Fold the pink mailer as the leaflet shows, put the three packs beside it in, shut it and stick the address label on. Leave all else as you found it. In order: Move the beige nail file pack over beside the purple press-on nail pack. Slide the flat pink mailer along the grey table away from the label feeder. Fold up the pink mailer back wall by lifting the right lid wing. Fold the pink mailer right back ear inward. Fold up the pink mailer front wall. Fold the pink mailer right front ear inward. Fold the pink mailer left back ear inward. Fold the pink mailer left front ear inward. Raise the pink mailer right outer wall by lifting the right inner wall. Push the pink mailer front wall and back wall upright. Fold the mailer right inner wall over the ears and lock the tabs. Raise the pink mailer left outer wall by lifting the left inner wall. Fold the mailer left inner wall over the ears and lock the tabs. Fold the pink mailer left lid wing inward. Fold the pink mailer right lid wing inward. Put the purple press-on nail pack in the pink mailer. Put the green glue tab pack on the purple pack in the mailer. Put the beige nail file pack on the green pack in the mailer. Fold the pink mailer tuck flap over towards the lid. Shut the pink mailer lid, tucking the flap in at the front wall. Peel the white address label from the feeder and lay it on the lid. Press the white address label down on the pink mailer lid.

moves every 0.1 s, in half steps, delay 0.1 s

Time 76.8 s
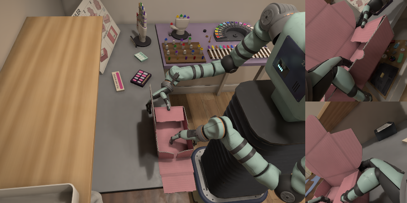C551 R515690399512522403402517492071t513497604i518581605m504581605e603673462 L542703366496600501599504486081t514505603i518411604m504410605e619673311

hold
Rt482495495
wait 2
Rt483494495 Lt499500500
Rt482495495
L501516498
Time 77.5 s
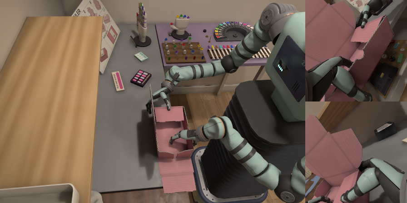C551 R515690399512522403402517492071t513497604i518581605m504581605e603673462 L542703366496600501599504486081t514505603i518411604m503410605e619673311

Rt484495496 L506502500
Rt486494496 L510480501
Rt487495496 L510458501m500509502
Rt488496497 L509444502t500499502i500503501m500504499
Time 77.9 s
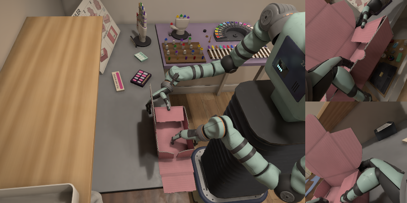C551 R515691399512522403402517492072t514495604i518581605m504581605e603673462 L543702366498600500599502486080t513505603i518411604m503415607e619673312

Rt489499497 L506434508499508502500t500502501m500497498e485498508
L502426513500518506500t500500501i500504501m500498498e474492499
Rt493500498 L499434517502524507500
R502506501500500503500 L496450520502530510500
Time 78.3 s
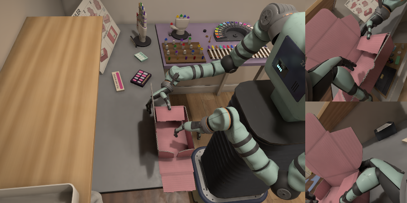C551 R515691399512522403402517492075t514493603i518581605m504581605e604673463 L544690367498600500598502481079t513506604i518413605m503416606e616673313

Rt493500499 L495468525502532510500
Rt497500499 L496484526502530507500t500499500i500501500m500501500
Rt493501499 L497492529502530504500t500496501i500502501m500502500
Rt493502500 L497496531502532504500t500499500i500501500m500501500
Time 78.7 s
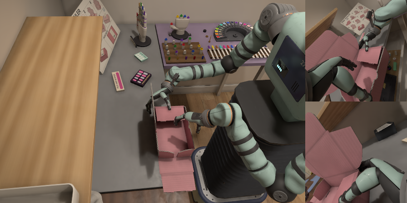C551 R515691399512522403402516492075t517493602i518581605m504581605e604673462 L543680372491600503590509457077t513505604i518416605m503416605e610670310

R503502500 L495496530500532506500t500496500i500503500m500502500
Rt492503500 L494496532500532506500t500487501i499509501m500504500
L496496533502532504500t500499500i500497499m500503500
Rt493503500 L497496531503532505500i500495498
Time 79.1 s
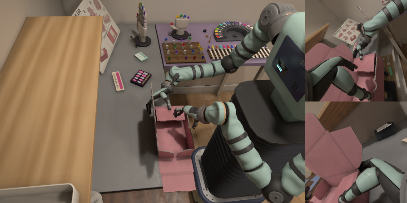C551 R515691399512522403402516492075t517493603i518581605m504581605e604673462 L542680379489599506578512439070t513502605i518420607m503418605e604667308

Rt493503500 L495496530503532505500i500493498
Rt493504500 L494498529503532503500t500501499i500496498m500501500
L494500529503534503500i500496498m500502500
Rt494504500 L491500529505536504500i500496498
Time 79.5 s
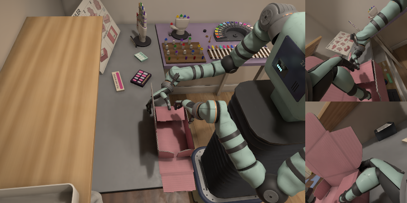C551 R515691399512522403402516492073t516495603i518581605m504581605e604673462 L540679386487599510560516422068t513501605i517421607m503420605e598663307

Rt494505500 L490500531505536504500t500496500i500495499m500502500
L490502531506536502500t500499500i500492498m500501500
Rt494505501 L490504528506534502500t500499500i500498498m500501500
Rt494505501 L491506523505528504500i500506499
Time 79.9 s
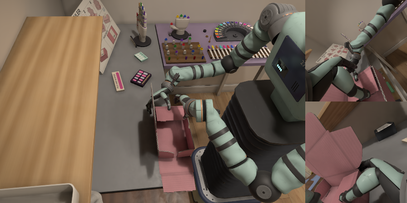C551 R516691399512522403402516491071t517497603i518581605m504581605e604673462 L538680394489598517533520408065t513498604i517417606m503422605e590658307

Rt494505500 L494508519503522503500t500491501i500502501m500503500
Rt493507500 L497508513503516500500t499500500i500495500m500501500
L498506506503508500500i500502499
Lt500495500i500506500m500502500
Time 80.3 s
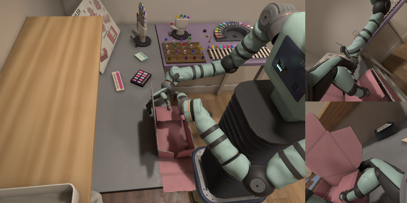C551 R515691399512522403402516491070t518498604i518581605m504581605e604673462 L536682399491597522516523404061t513494605i517417606m503424605e586656310

Rt492505500 Lt501484500i500512501m500505500
Lt500502500i501499499m500499500
Rt492504500 Li500499499
Rt492503501
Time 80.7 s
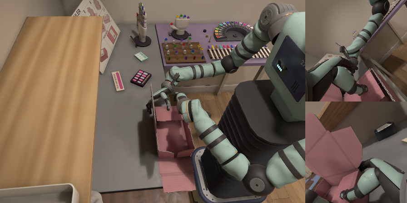C551 R516691399512522403402516491068t517500604i518581605m504581605e604673462 L536683399491597522515524404049t513488605i517426607m503427605e586656311

hold
L501498498
Rt491504500
Rt491504500
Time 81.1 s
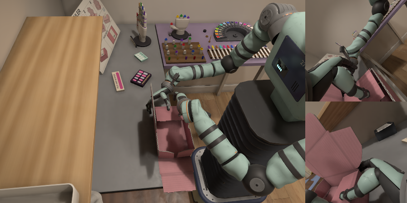C551 R515691399512522403402516491069t517499605i518581605m504581605e604673462 L536683399491597522515524404062t512497605i517423605m503423605e586656311

L501498498
Rt491503500
Rt490503500 L501504498
L501524498
Rt490503500 L501538498t500497500i500504500m500504500
L502534501496500499500t500496500i500503500m500502500
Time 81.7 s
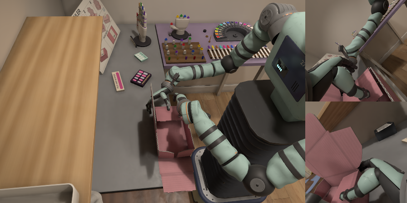C551 R515691399512522403402516492070t517498605i518581605m504581605e604673462 L536684399491597522515524404062t512498605i517423605m503423605e587657311

R501502498501500498500 L502526501490500499500t501487500i500508500m500505500
R500500500502500488500t490502500 L500520503487500500500t502477497i500514499m500508499
R497496500503500481500 L500518503488500498500t502478497i500515499m500509499
R497492500504500477500 L500516506488500498500t502475494i500517497m500510498
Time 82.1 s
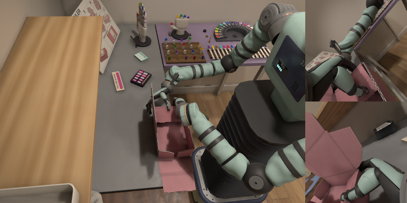C551 R515691399513522403402520492069t513499605i518581605m504581605e603673463 L536692399492598516515517403046t513488605i517431605m503429605e587657313

R497492500502500476500 L502518504490500499500t501482495i500516498
R498490499502500476500t499501500 L502520501490500499500t501483495i500519497m500513499
R498490499502500479500t502499500 L500518503490500499500t501490497i500514497
Rt505498500 L502514504491500498500t500497499i500508498m500505500
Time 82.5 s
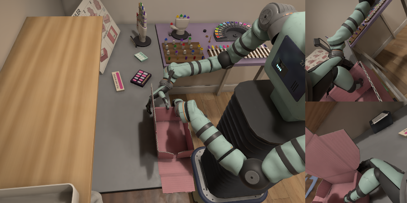C551 R515690400517521404408538492068t506500605i518581605m504581605e599671468 L536696400493599509515510402017t514469601i518442604m503439603e585657316

R500496500500500497500t506498500 L502516504494500498500t500496500i499508499m500504500
L500518506t500497500i499505499m500503500
L498516506497500500500t500490498i499508499m500504500
L498512506t501480492i500513496m501506498
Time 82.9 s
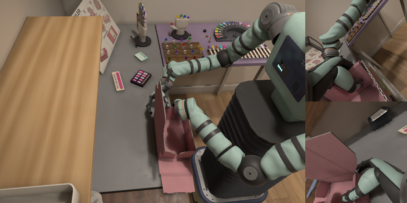C551 R515689399518520404410543493070t512498605i518581605m504581605e598670468 L536698401494600505515505401017t514473602i517445604m503443604e584656318

R500498500 L498510506t501478492
L499510507t501477491i500515495m500507498
L499510507t500478492
L498510506t500478491i499516494m500508498
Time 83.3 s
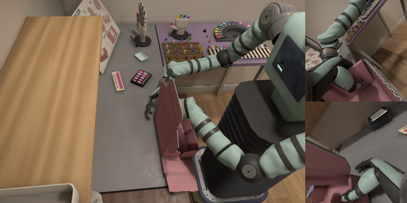C551 R515689399518520404410543493070t513498605i518581605m504581605e598670468 L536699402494600504515504401015t515472602i518445604m504444604e584656320

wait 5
Rt499500499
hold
hold
hold
hold
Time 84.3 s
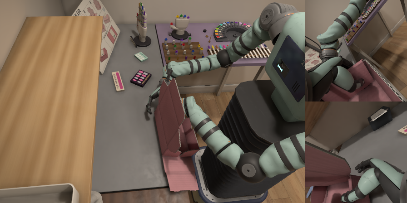C551 R515689399518520404410543493070t513498604i518581605m504581605e598670468 L536699403494600503515504401015t516473603i518446604m504445604e583656320

hold
Rt500500501
R500498503
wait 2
R500504503500498513500 L497510503
R500508503498498527500t500501500
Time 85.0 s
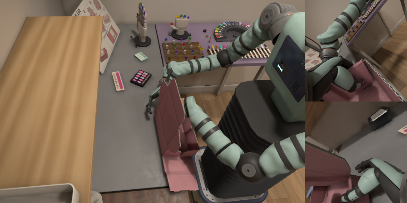C551 R515689399518521404409542492071t513497605i518581605m504581605e598670469 L536699403494600503515504401015t516473603i518446604m504445604e583656320

R503510503496498533500
R506514502496498536500t495501500
R506516500497500534500t491501500 L499514504
R506518500497500529500t489501500 L499518504
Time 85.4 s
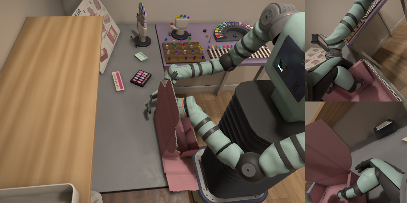C551 R515690400514522403403521490071t523497605i518581605m504581605e601672465 L536699403494600503515504401015t515473603i518446604m504445604e583655321

R506516500497500519500t483500500 L500522503
Rt479499500 L500524503
R504512495502500504500t474498499
Rt473497499
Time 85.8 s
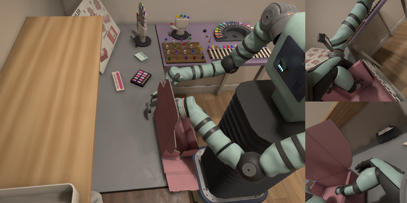C551 R515691400511522403401509490068t530500604i518581605m504581605e603673462 L536699403494600504515504401015t515474603i517446604m503446604e583656321

R503510497501500493500t469498498
R503506497501500483500t469498498e499500504
R501506498502500488500t469499497
Rt469500496
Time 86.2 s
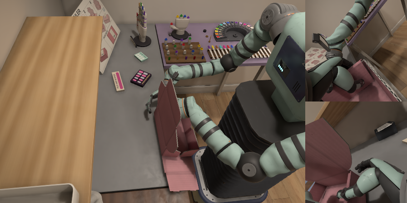C551 R515690400514522403402519490072t523496604i518581605m504581605e602673464 L536699403494600504515504401015t515474603i518446604m503446604e583656321

Rt470502496
Rt474502497
Rt475503497 Lt501479492i500513496
R500514503498500509500t476504497 L499516502t501481494i500512497m500505499
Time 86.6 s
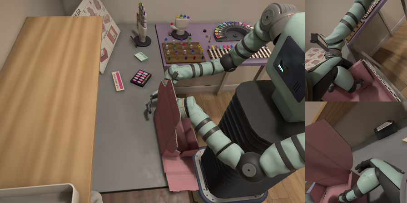C551 R515690399514522403402520491073t518495604i518581605m504581605e602673464 L536699403493600504515505401015t515473603i518446604m503446604e583656321

R503516503498500512500t475504497 L499508502t500483495i500510497
R504514501499498510500t476504497 L496504499t500485495i499510497m500504498
L493502499t499487496i499509497m500504498
L491500498t499489497i499507498m500504499
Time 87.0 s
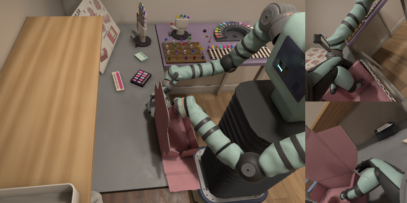C551 R515690400513522403402517491068t516500605i518581605m504581605e602673463 L536698403494600503515504401015t515473603i518446605m503445605e583656320

Rt478497496 L494500498t499490498
Rt479494495 L496500499
Rt479493495 Lt498491497
Rt479492494 Lt498491497i500507498m500504498
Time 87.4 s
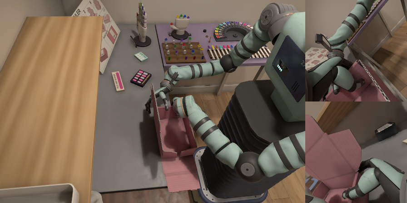C551 R515690400513522403402516490064t513504605i518581605m504581605e602673463 L535698403494600503515504401016t516473603i518445605m503444605e582655321

Rt479490494 Lt498492497i500506498
Rt479489494 Lt498491497i499507498
Rt480489494 Lt498489497i499509498m500505498
R506508502500500503500t480489493 Lt498485495i499511497m500506498
R506504505502498488500t480489493 L498502499t499484494i499512496
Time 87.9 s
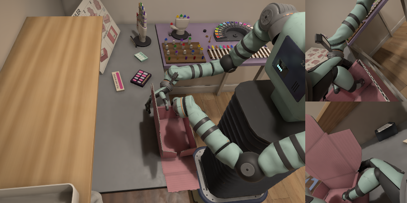C551 R514690400513522403402516490067t512501605i518581605m504581605e602673463 L535698403494600503515504401016t516473603i518445605m503444605e582655321

R506500508504494474500t481490493 L501502498t498485495
R504496508502494470500t485492494 Lt499486496i500510497
R502492507502496473500t490495496 Lt501488496m501508497
R502492507504496480500t495497498 Lt503489497i500508498m501508497
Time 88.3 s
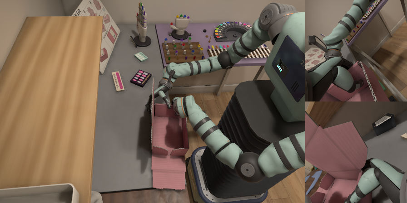C551 R515690401519521404406533489075t501493602i518581605m504581605e599671468 L535698403494600503515504401016t512473603i518446604m503443606e583655320

R502494504503496487500t501500500 Lt503489497i499507498m500507497
R502494501t504502501 Lt503490497i499506498
Rt512505504 Lt503490497
R503498497500500500500t513506504 Li499505499m500506498
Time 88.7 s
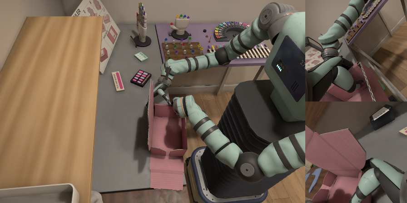C551 R515689402523521405411543488077t497491600i518581605m504581605e596668471 L535698403494600503515504401016t512474603i518446605m503443605e583655320

Rt511505503 Lt504490497i499506498
R501498498 Lt504488497i500508498m500507498
Lt504488496
Rt501501500 Lt504487496
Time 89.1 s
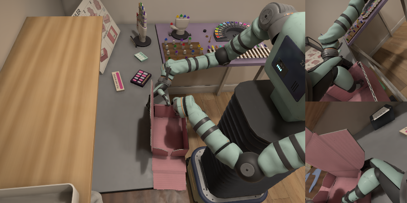C551 R515689401523520405411543487072t511496604i518581605m504581605e596669471 L535698403494600503515504401017t513473603i517445605m503443605e583655320

Li499508498
Lt503488497i499507498
Lt502490497m501505498
Lt500491498
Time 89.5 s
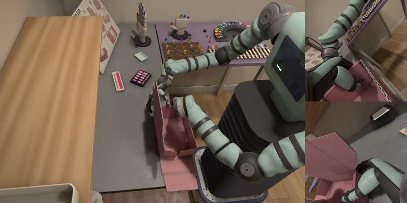C551 R515689402523520405411543487070t512498604i518581605m504581605e596668471 L535698403494600503515504401016t516473603i518445605m503444605e583655320

Lt500493498i500506498m501503498
R503498497 Lt499494498
Lm500503499
R503496497 Lt499491497i499507498m500504499
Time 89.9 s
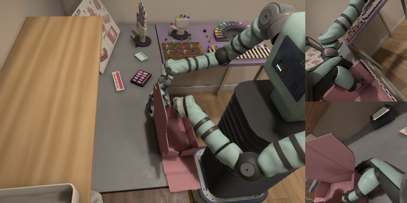C551 R515689401523520405411543487070t512498604i518581605m504581605e596669471 L535698403494600503515504401016t516473603i518445605m504444604e583655320

Lt500487496i499510497m500505498
Lt500485495i499512497m500506498
Lt500485495
L500500497t501480492i500515495m500508497
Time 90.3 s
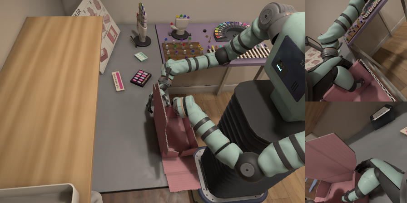C551 R515689401523520405411543487070t512498604i518581605m504581605e596669471 L535698403494600503515504401015t516473603i517445605m503444604e583655320

L497498497t501478491i500516494m500509497
Lt501477490i499518493m500510497
L497498497
L495498496
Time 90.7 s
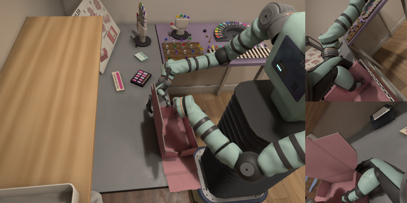C551 R515689401523520405411543487070t512498604i518581605m504581605e596669471 L535698403494600503515504401013t516471603i518445605m503445605e582655320

L493498496
L493498496
R503498500 L494498498t500480491i500518493m501509496
hold
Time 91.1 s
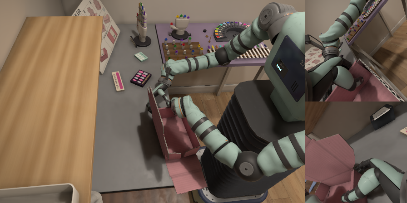C551 R515689401523520405411543487070t512498604i518581605m504581605e596669471 L533698402494600503515504401007t517468602i516448604m503448604e582654321

hold
L501496498t500481492i501516494m501506498
hold
hold
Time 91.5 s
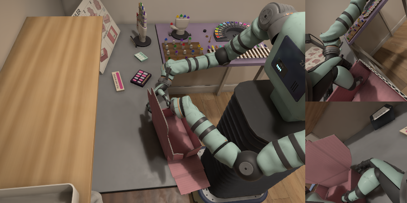C551 R515689401523520405411543487070t512498604i518581605m504581605e596669471 L532698402494600504515504401003t516466602i515450604m503451603e582654321

Lt500479490i502518493m500507498
hold
hold
Lt497477489i494513494
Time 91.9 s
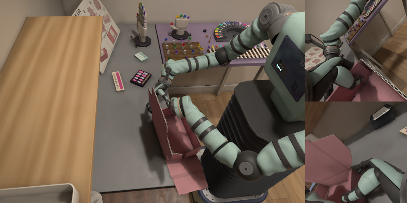C551 R515689401523520405411543487070t512498604i518581605m504581605e596669471 L532698402494600504515504401003t518468603i523452604m503452604e582654321

hold
R498500490498496506500
R490502478497488516500 L501500498t498477488i496515493
R487504476496486520500
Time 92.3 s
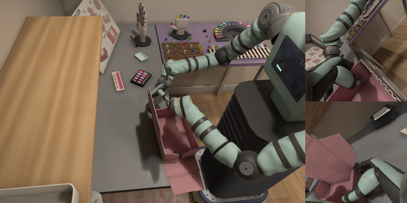C551 R515689401524520405410541486071t512498604i518581605m504581605e596669470 L532698402494600503515504401003t517467603i520451605m503452605e582654321

R490504481495490522500
R496506489494494526500 L500500500t498480490i497514494
R501506496494498529500 Lt497482492i497513495m501505498
R504508501495500527500 L502500501t498491497i499506498m500503499
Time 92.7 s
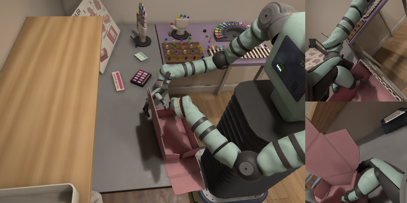C551 R513690397528521406406527478071t513497604i518581605m504581605e593669463 L532698402494600504515504401003t517467603i520451605m503452605e582654321

R504510501496500523500 Lt501500500i501500500m499500500
R504508498496500515500t491501500 L499502502t501500500i501499500m500499500
R504506498t489501501 Lt500501500i501498500m500498500
Rt485501500 Lt500500499
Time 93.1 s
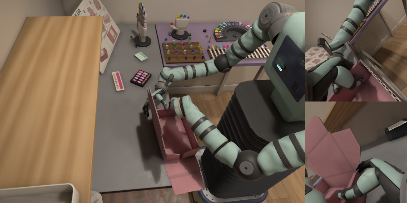C551 R513691397525522406403508476072t524497604i518581605m504581605e595671460 L532698403494600504515504401006t517470604i519450605m503451605e581654321

Rt483502500
Rt481502500 Lm500499500
Rt479503500 L502500501i500501500
R504502498504500495500t478503499 L500502500e506506505
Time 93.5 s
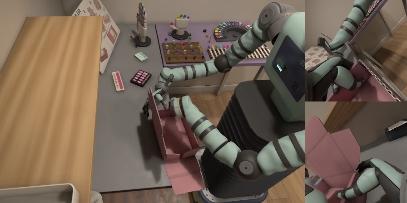C551 R513692397525521406403508476072t524497604i518581605m504581605e595671460 L532698403494600503515504401009t517471603i520449605m503450605e582654321

R503500500506500484500 L501502498t499498499
R503500500504502485500t478504498 L503502500
R503500500502500494500t479504498 Lt499498500
Rt480504498 Lt500498500
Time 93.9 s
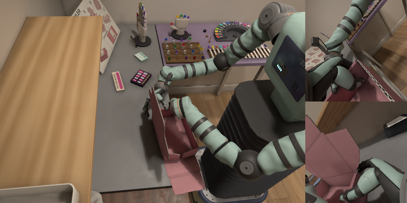C551 R513691397527522406404517477072t516497605i518581605m504581605e594670462 L532699403494600503515504401008t517470603i520450605m503449605e582655322

hold
hold
R503504503502502501500t483505497
R504500501503502490500 L500496500
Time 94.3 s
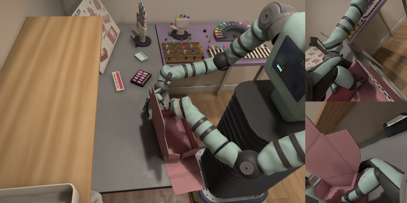C551 R513690396527522406405519477072t512497605i518581605m504581605e593670463 L532699402494600504515504401008t517470603i520449605m503449605e582655322

R507496501507502477500 L500494500t500501500i501497500m500497500
R506494502506504474500 L500492500t500502500i501496500
R504492501505504475500t490502498 L502486501
R504492501504502483500t495500499 L503470500t498507501i499495500m500495500
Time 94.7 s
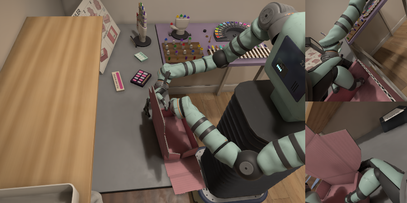C551 R513690397528521406408534480068t503500603i518581605m504581605e592668466 L532699403494600504515504401011t517471603i520447605m503447605e582655322

R504494501503502490500t499499500 L503448497t497506501i498497500m500497500
Rt502499501 L502422494t497509501i498494500m500494500
Rt511498502 L502408494t498507501
R503496500t513498502 L504430493500498500500
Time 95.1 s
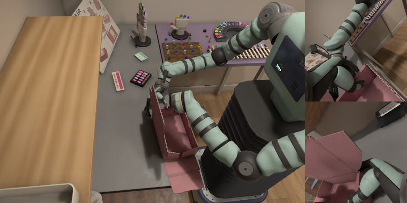C551 R514689397529521406411543482068t499500602i518581605m504581605e591667469 L532690402494600503515504401020t515476604i519443605m503443605e579651319

Rt511498501 L506464490500494500500t499503500i499498500m501498500
L513486488500488503500t499503500i499497500m501497500
R500496503500500497500 L519496484500482506500
R488492521502496488500 L522500480500474506500
